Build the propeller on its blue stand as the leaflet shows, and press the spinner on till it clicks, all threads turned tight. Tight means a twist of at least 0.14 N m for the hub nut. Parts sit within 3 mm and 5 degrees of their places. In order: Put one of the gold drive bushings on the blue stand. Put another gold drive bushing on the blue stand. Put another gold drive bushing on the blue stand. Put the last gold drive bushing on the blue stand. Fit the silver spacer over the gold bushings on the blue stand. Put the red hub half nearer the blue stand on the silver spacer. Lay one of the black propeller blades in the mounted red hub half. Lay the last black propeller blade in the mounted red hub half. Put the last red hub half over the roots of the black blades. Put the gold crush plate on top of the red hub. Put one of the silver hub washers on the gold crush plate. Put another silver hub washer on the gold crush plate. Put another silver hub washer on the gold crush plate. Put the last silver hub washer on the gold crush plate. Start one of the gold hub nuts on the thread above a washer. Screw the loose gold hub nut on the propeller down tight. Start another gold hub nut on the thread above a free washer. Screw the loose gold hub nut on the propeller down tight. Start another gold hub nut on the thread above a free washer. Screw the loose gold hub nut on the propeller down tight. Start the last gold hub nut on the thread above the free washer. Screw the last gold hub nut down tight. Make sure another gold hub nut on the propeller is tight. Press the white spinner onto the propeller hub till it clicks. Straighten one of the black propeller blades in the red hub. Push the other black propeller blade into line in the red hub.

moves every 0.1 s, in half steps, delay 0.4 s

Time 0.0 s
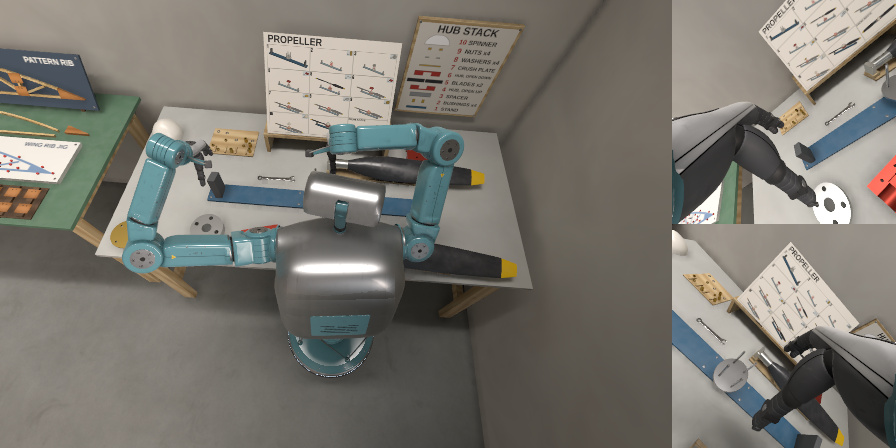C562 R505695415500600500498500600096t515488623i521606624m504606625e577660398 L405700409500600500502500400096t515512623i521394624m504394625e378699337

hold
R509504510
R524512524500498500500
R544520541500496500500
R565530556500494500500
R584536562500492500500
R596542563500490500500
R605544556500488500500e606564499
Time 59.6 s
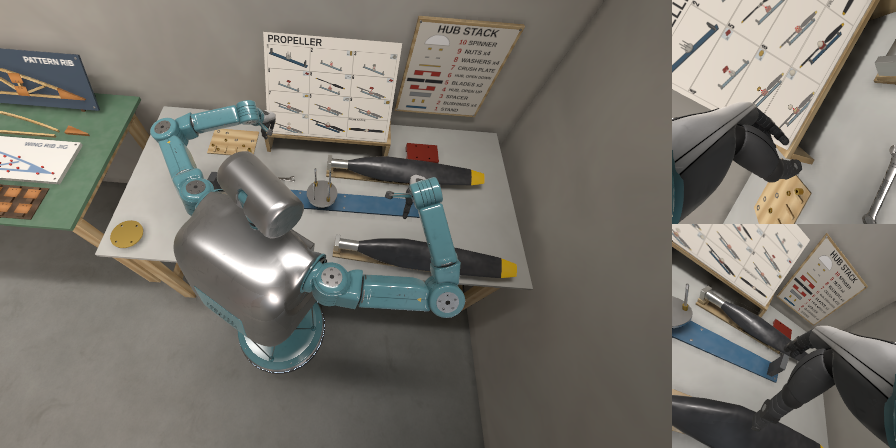C562 R566710386500600500533500594096t515488623i521606624m504606625e577705308 L438748493490599504462499408017t515476624i515431626m506457574e363710449

L442588528500484494500
L465574515501490496500
L485554507501494498500
L496528501
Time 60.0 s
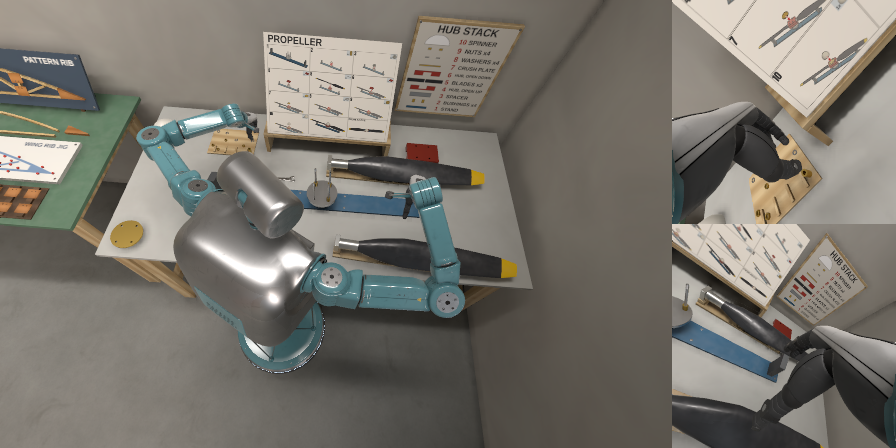C562 R566710386500600500533500594096t515488623i521606624m504606625e577705308 L418764505496600500483499402017t515476624i515431626m506457574e354711441

L500510500
hold
hold
L499514498
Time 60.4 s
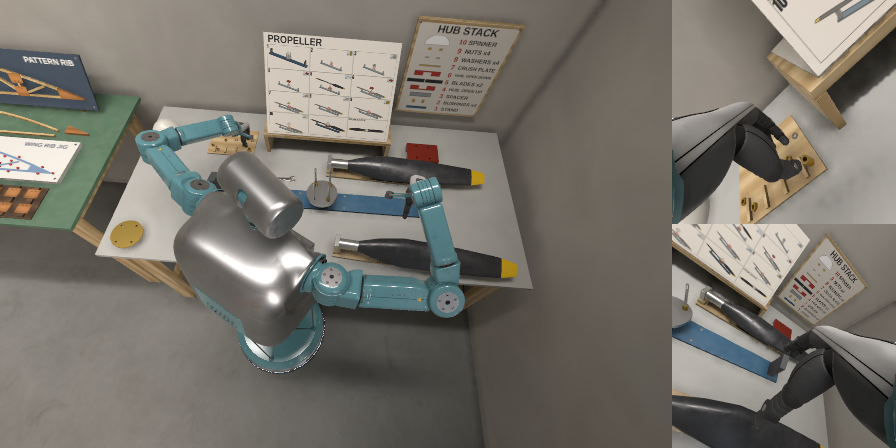C562 R566710386500600500533500594096t515488623i521606624m504606625e577705308 L410779509500600499491499400017t515476624i515431626m506457574e352714440

L501528498
L501538498
L499538498
L500530500
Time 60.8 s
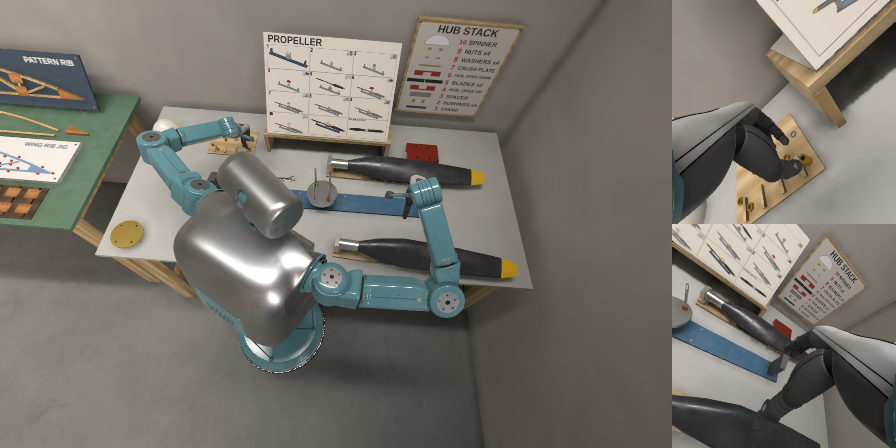C562 R566710386500600500533500594096t515488623i521606624m504606625e577705308 L410782509500600500491500400017t515476624i515431626m506457574e352714440

L500520500
L500510500
hold
hold
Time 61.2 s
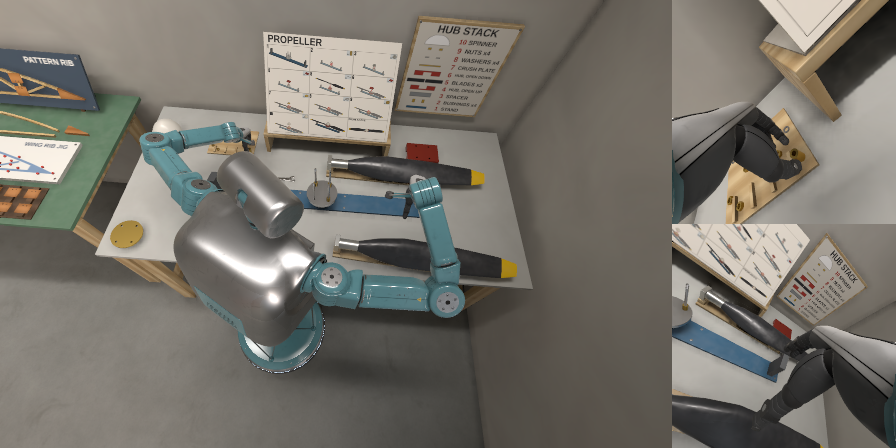C562 R566710386500600500533500594096t515488623i521606624m504606625e577705308 L410789509500600500492500400017t515476624i515431626m506457574e353716441

Lt500498500i500503500
Lt500496500i500506500
Lt500496500
Lt499496500i500506500
Lt499496500i500506500
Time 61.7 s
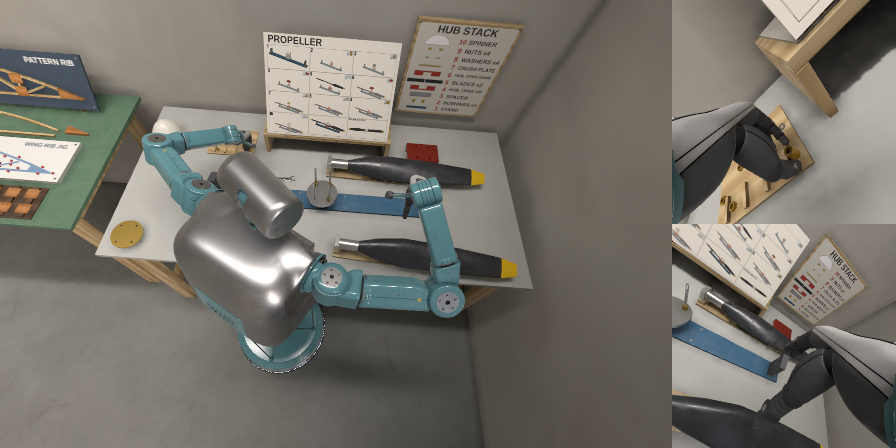C562 R566710386500600500533500594096t515488623i521606624m504606625e577705308 L410791509500600500491500400017t515476624i515431626m506457574e354717441

Li501506500
Lt500496500i501506500
Lt500499500i500502499
Lt501496499i501506498m500500499
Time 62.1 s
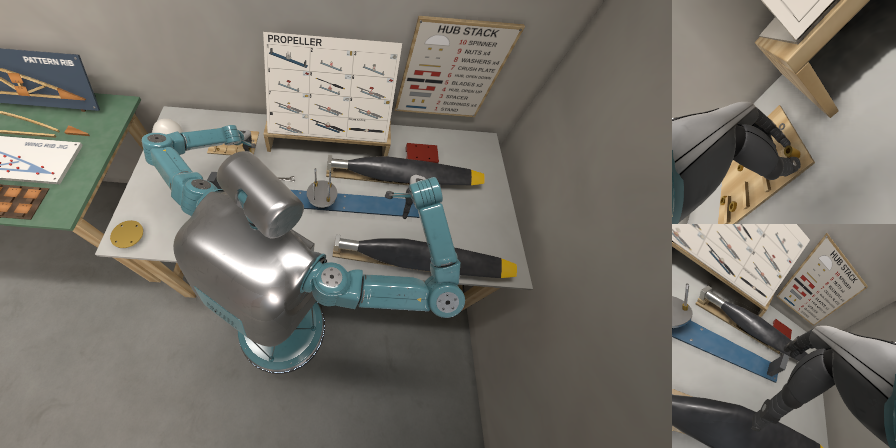C562 R566710386500600500533500594096t515488623i521606624m504606625e577705308 L410791509500600500491500400010t515471624i515437626m506457574e354717441

Lt501491497i501510496m500500497
Lt501487496i502513496
Li502512496m500500497
Li502512496m500500497
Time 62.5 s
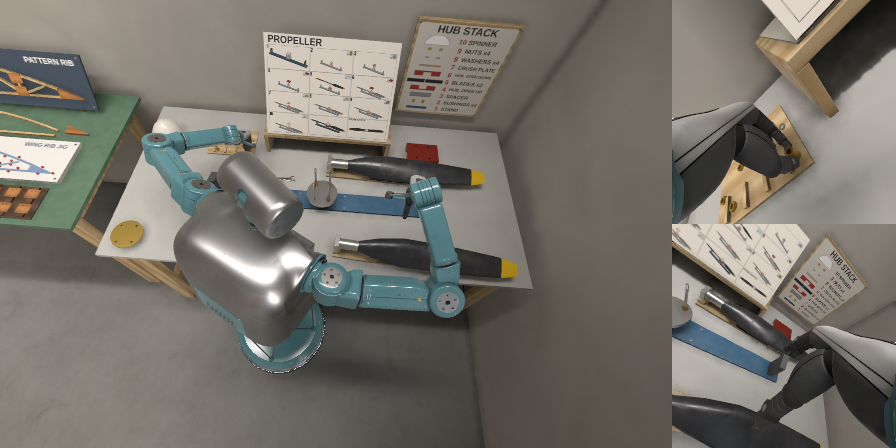C562 R566710386500600500533500594096t515488623i521606624m504606625e577705308 L410791509500600500491500400005t515469625i516441626m506457574e354717441

Lt501488496m500500497
Lm500500497
L500496500t501494499i501506498m500500497
L500480500t501495499i501505498m500500497
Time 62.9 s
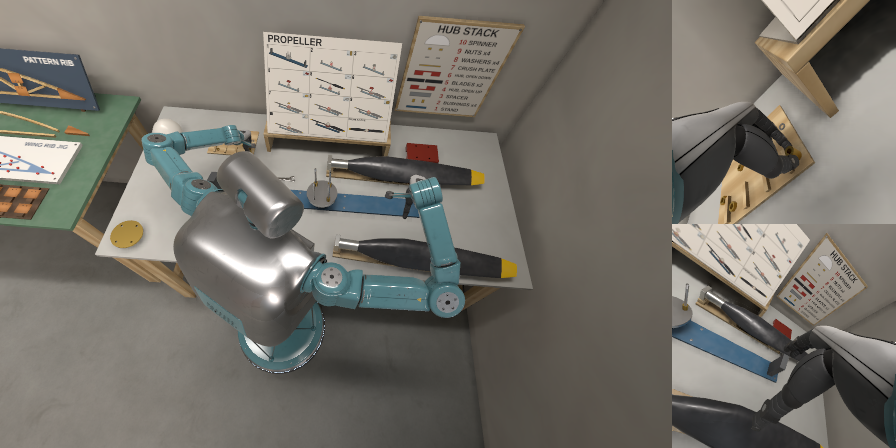C562 R566710386500600500533500594096t515488623i521606624m504606625e577705308 L410791509500600500491500400003t515468624i516443625m506456571e354717441

L501458498m500500497
L510446491500506500500m500499498
L523444479498516501500
L544440458498530501500
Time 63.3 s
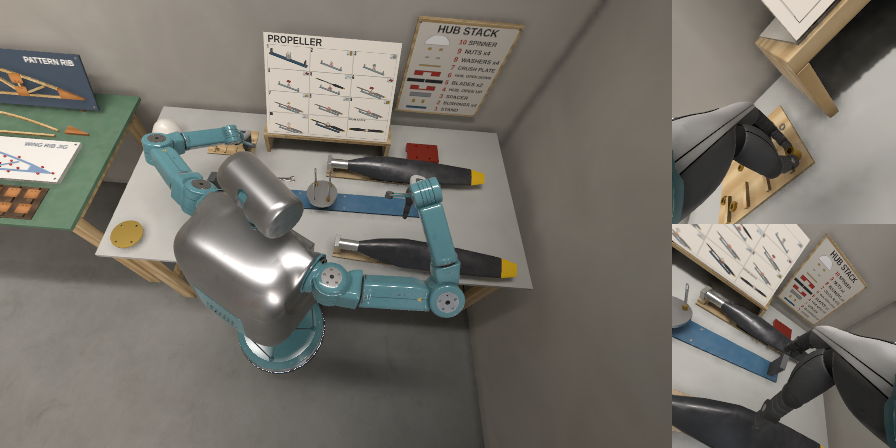C562 R566710386500600500533500594096t515488623i521606624m504606625e577705308 L410791509500600500491500400004t515469624i516443625m506456567e354717441

L563434437500544500500
L574436426500558500500t500493498
L581440421500568500500t500492498i501507498m500500499
L579446424500572500500t500491498i501508498
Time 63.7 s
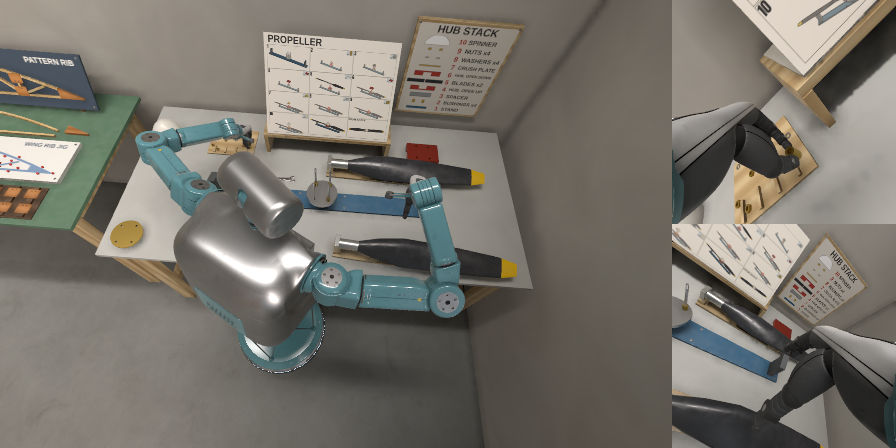C562 R566710386500600500533500594096t515488623i521606624m504606625e577705308 L413779506500600500483500401005t515469624i516443625m506455565e352714439

L576450425498574501500t501490497i501510497m500500498e510490512
L574454427498574501500t502489497i502512496
L573454430498574499500t501488496i502513495
L571460431498574499500
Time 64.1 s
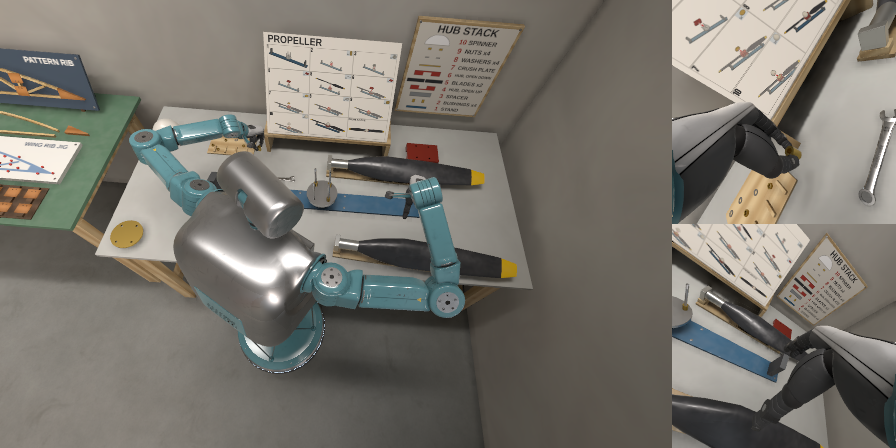C562 R566710386500600500533500594096t515488623i521606624m504606625e577705308 L427767492499600500448500414004t515468624i516443625m506455565e350711438

L572460432499576498500t500494498i501506498
L571462431498576501500
L573462430498574501500t499502502i499497502m500501511
L576462427498572501500t500501502i500498502
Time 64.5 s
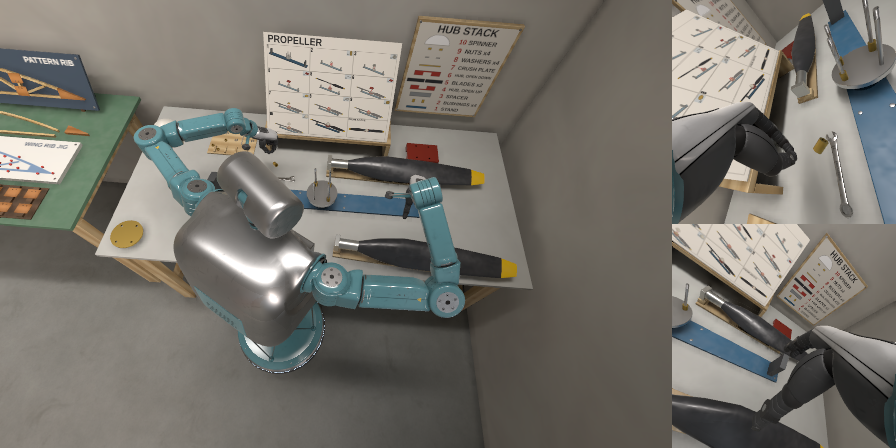C562 R566710386500600500533500594096t515488623i521606624m504606625e577705308 L445756474499600501408500460000t516461622i517450623m506455563e353710441

L579462422499572498500t500500502i500499502e599498543
L584464418499572498500t500497501i500501501e612494539
L579468422500564500500t500495500i500502500m500500501
L546482453498536501500
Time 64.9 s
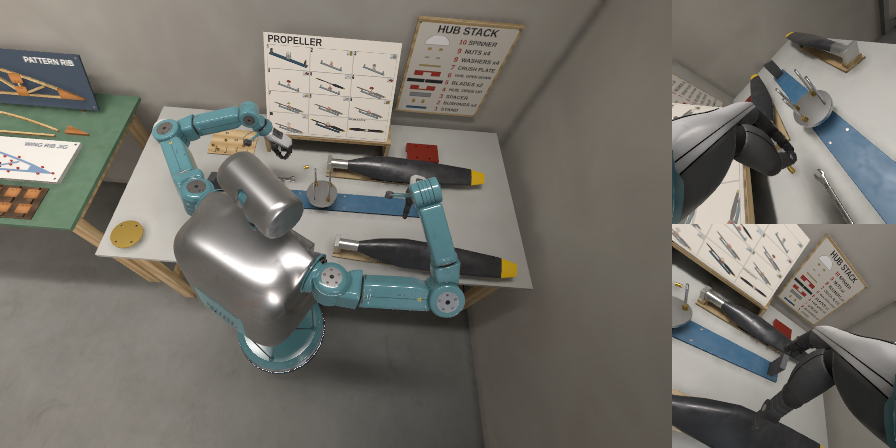C562 R566710386500600500533500594096t515488623i521606624m504606625e577705308 L458749461499600501400499508000t515462623i517450624m506456565e366711450

L514494485t501494498i501507498m500500499
Lt501493498i501508498m500500497
Lt501496498i501505498
Lm500500497
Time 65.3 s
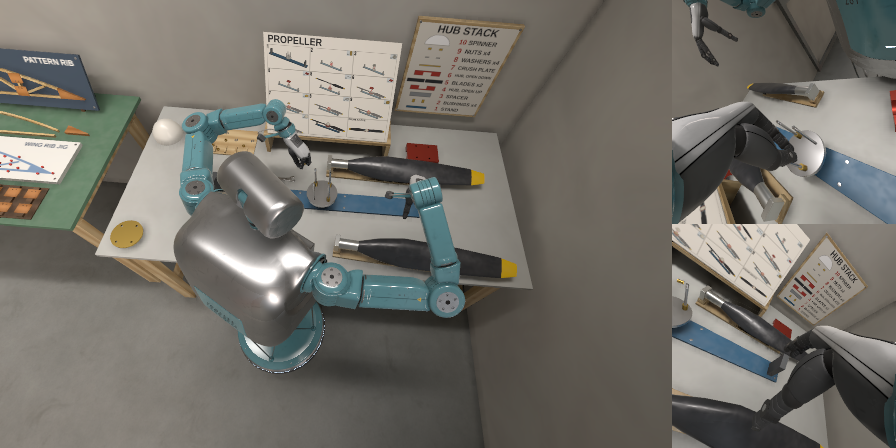C562 R566710386500600500533500594096t515488623i521606624m504606625e577705308 L477740443500600501420499560000t515460625i517448626m506456574e389711458

L500500500500500500500i501504499m500500497
Lt500496499m500500497
L500500500
hold
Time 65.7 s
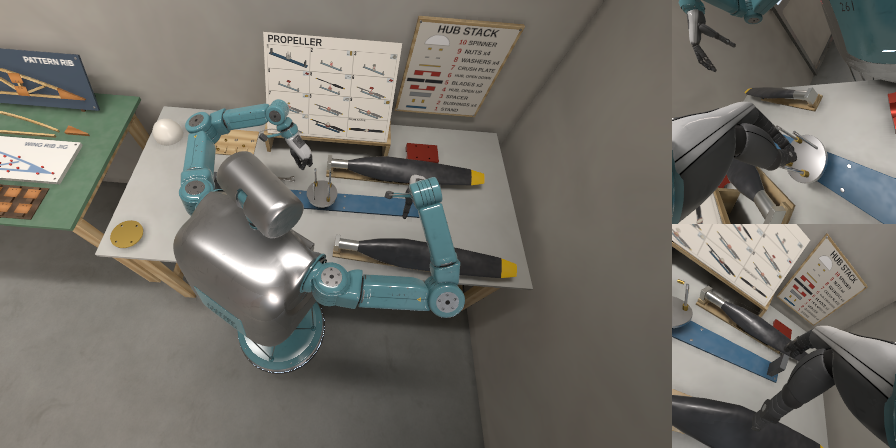C562 R566710386500600500533500594096t515488623i521606624m504606625e577705308 L477740442500600500420500560000t515460624i517449625m506456571e392711459

Li500503499
Lt500496499
L500498513498492501500t500500499i500499500m500500501
L499496530495482504500t500508500i499490501m500500504
L497500547491468505500t500515500i498482502m500500506
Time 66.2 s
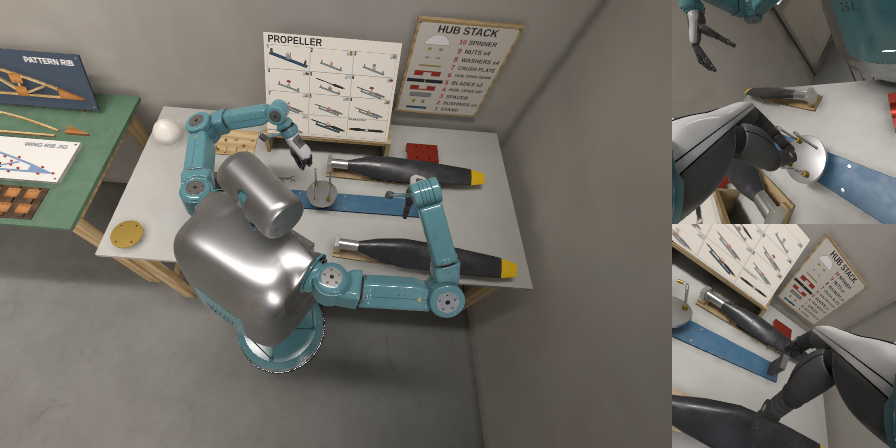C562 R566710386500600500533500594096t515488623i521606624m504606625e577705308 L477740442500600500420500560000t515461624i517449625m506456568e392711459

L495506558489458505500t500514500i498480501
L494516562485446507500
L496524562483438505500
L495532558482436503500i500497498
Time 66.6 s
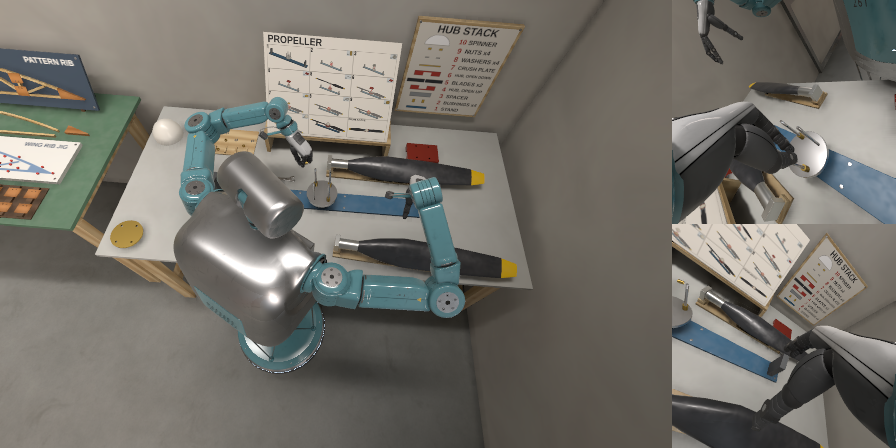C562 R566710386500600500533500594096t515488623i521606624m504606625e577705308 L477740446498600497415500553000t515465624i517447626m506456571e391710459

L493534554482436501500
L494534548481436499500t501500500e468504491
L494536543482434497500t500499500e465502490
L493536540483434493500
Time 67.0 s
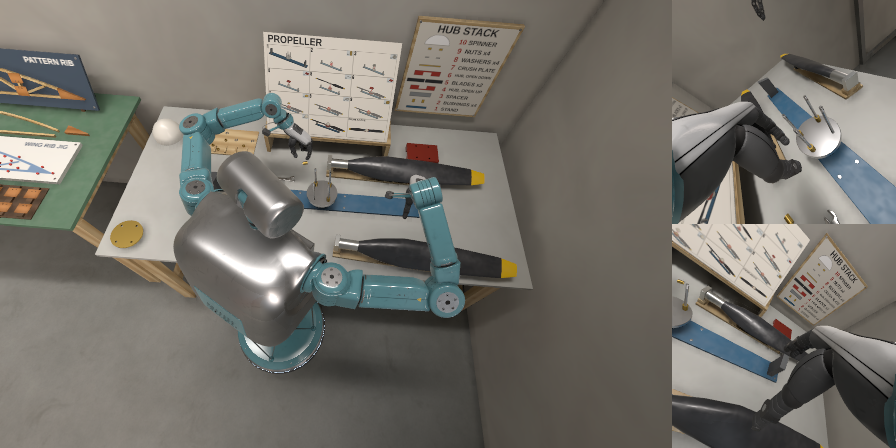C562 R566710386500600500533500594096t515488623i521606624m504606625e577705308 L476744459498599484401500514018t515476624i515430626m506456574e386712458

L491538538483434491500
L492540536484434490500
L493540533486436488500
L493542531487436485500
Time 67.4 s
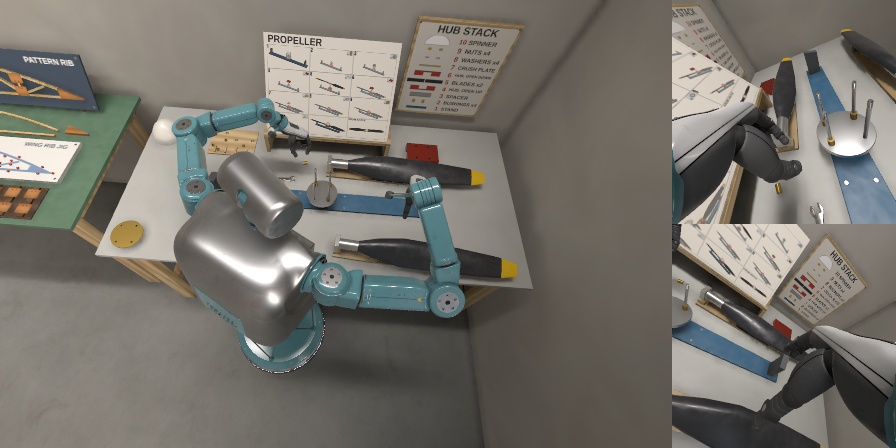C562 R566710386500600500533500594096t515488623i521606624m504606625e577705308 L475751469510596472406500465018t515476624i515430625m506456574e379713456

L491544532487434483500
L492548530490434482500
L494550529492434481500
L494554529494434481500
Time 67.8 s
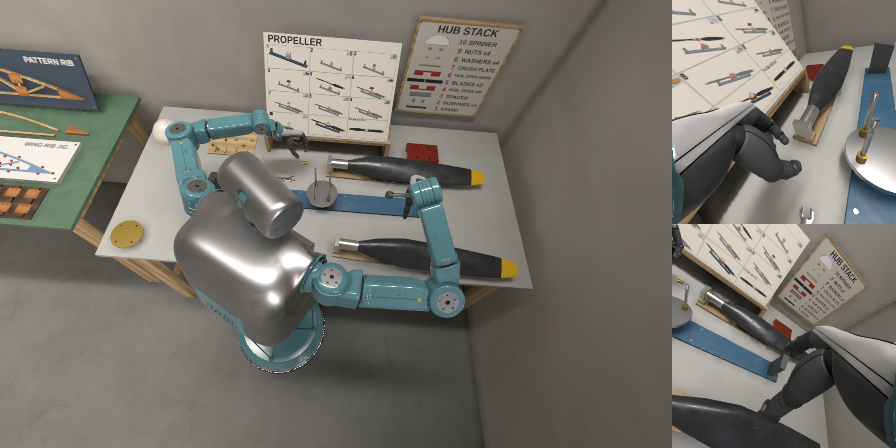C562 R566710386500600500533500594096t515488623i521606624m504606625e577705308 L474760477532590471433500426018t515476624i515430625m506456574e373716453

L494556529496434480500
L494558529501438481500e523554493
L496558528502446485500
L499550523503458489500
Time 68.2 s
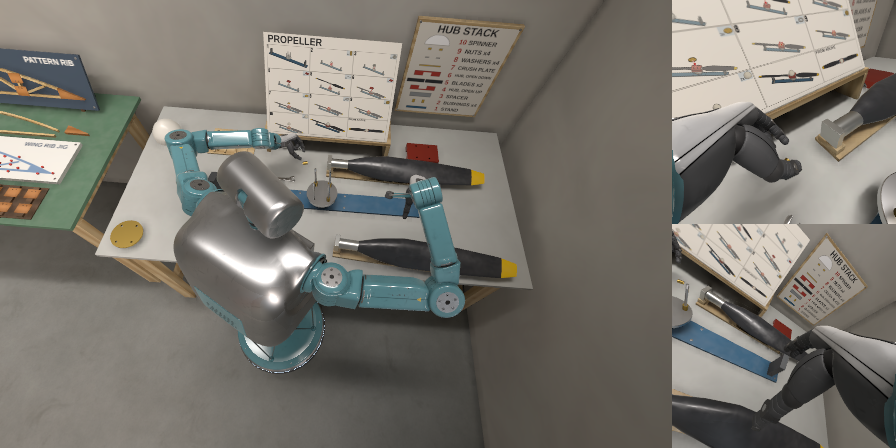C562 R566710386500600500533500594096t515488623i521606624m504606625e577705308 L473770483554583486475500403018t515476624i515430625m506456574e370722450

L499542517502472493500
L498526509501484496500
hold
hold
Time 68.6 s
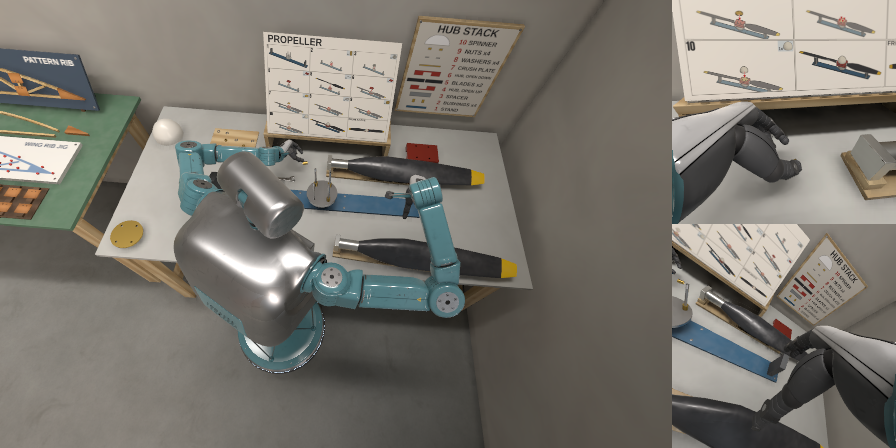C562 R566710386500600500533500594096t515488623i521606624m504606625e577705308 L473780490565576508513500401018t515476624i515430625m506456574e374734448

L504514501
L511530503
L511538503501500502500
L511536501
